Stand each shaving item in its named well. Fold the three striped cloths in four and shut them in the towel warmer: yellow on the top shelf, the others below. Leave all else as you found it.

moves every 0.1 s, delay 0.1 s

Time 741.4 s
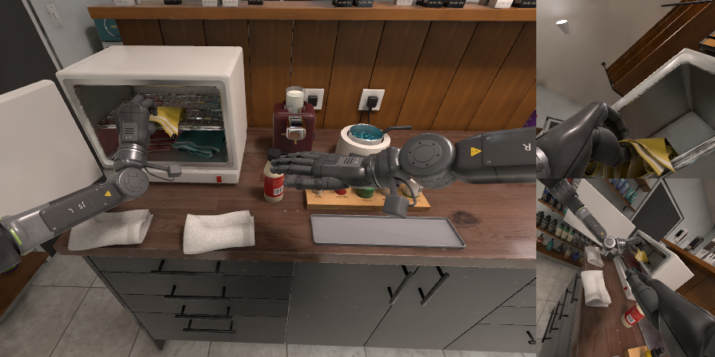C540 R518595348470594517418466547030t556604574i527643597m504653602r482644597l460623585e607524286 L422573410500508600500600492000t509475626i520464605m505462602r490457556l478458551e385580293 E500539

L500501496495500500500
L501501496496500500500
L501501496496500500500
L501501496495500500500
L500501495495500500500
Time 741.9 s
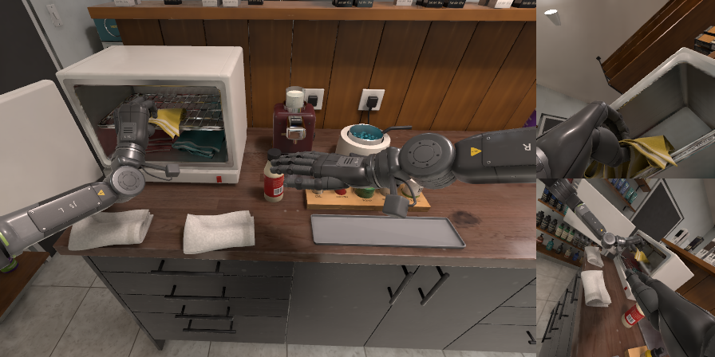C540 R518595348470594517418466547030t556604574i527643597m504653602r482644597l460623585e607524286 L422574408500516599500599484000t509475626i520464605m505462602r490457556l478458551e382579291 E500539

L501501495495500500500
L500501495495500500500
L500500495495500500500
L500500495495500500500
L501500496495500500500
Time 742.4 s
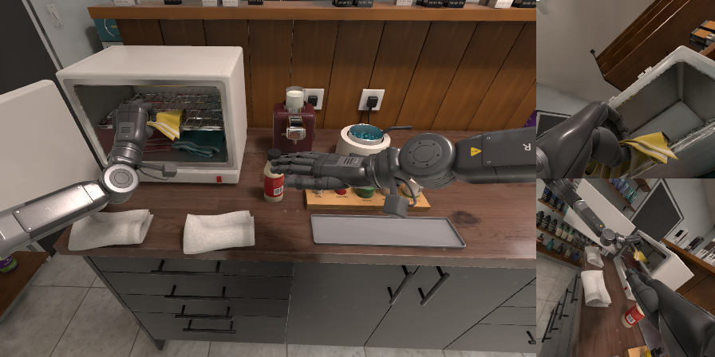C540 R518595348470594517418466547030t556604574i527643597m504653602r482644597l460623585e607524286 L422576406500525597501597475000t509475626i520464605m505462602r490457556l478458551e380577289 E500539

L501501496496500500500
L501501496497500500500
L500500497498500500500
L500499498498500500500
hold
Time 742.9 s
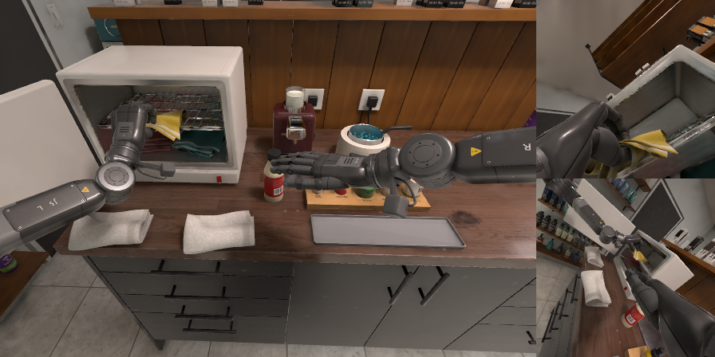C540 R518595348470594517418466547030t556604574i527643597m504653602r482644597l460623585e607524287 L422577405500531595501595469000t509475626i520464605m505462602r490457556l478458551e378576287 E500539

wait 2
L500499499
L499499500
L497499501
L496498502
L495498502
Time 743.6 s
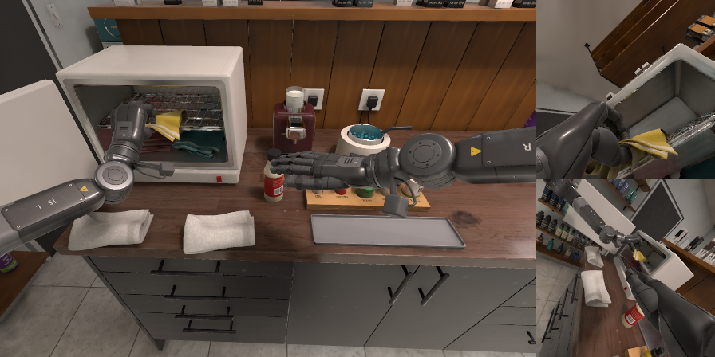C540 R518595348470594517418466547030t556604574i527643597m504653602r482644597l460623585e607524287 L421577406500532595501595468000t509475626i520464604m505462602r490457556l478458551e378575287 E500539

L495498502
L495498502499501501500
L496498503
L496498503
L496499503e501497502
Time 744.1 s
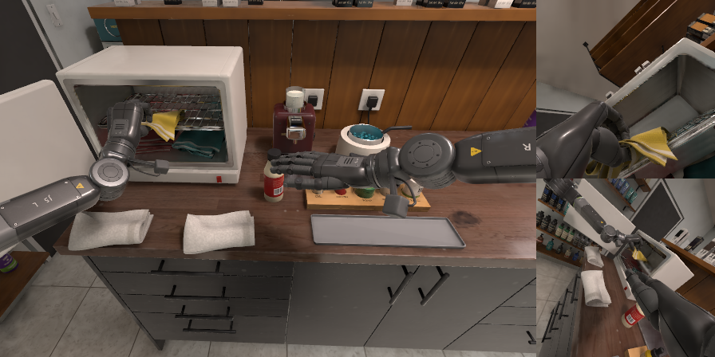C540 R518595348470594517418466547030t556604574i527643597m504653602r482644597l460623585e607524287 L419577407500532595500595468000t509475626i520464604m505462602r490457556l478458551e378575287 E500539

L495498503
L496498503
L497499503
L497499503499500500500
L497498503
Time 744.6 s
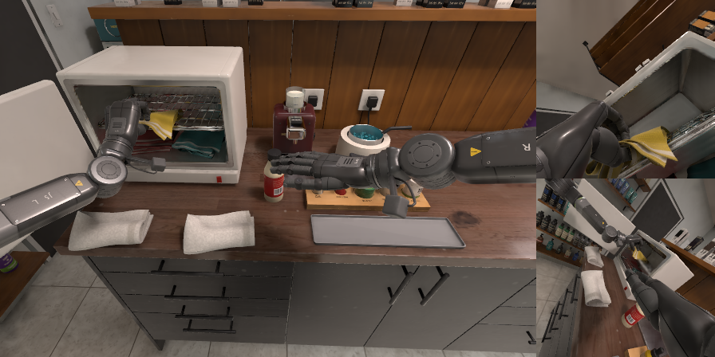C539 R518595348470594517418466547030t556604574i527643597m504653602r482644597l460623585e607524287 L417577409500532595499595468000t509475626i520464604m505462602r490457556l478458551e378574288 E500539

L497498504
L497498504
L497499504
L496498504
L497499503499500500500
